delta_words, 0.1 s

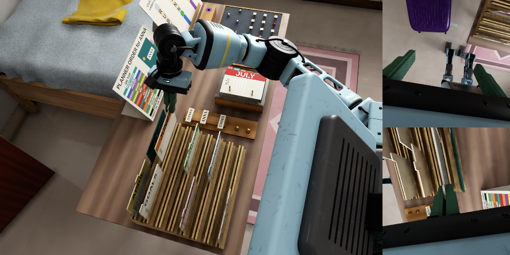R -130 793 457, -11 91 -39, -96 1 28, 2. L -34 648 -66, 0 100 0, 28 0 96, 110. Base. Camera 1036, -8 89 44, 100 9 0

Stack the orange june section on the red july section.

R right 4 up 18 away 2 tipnear 2 cw 2 tipright 1 close 2 L right 0 B500500500
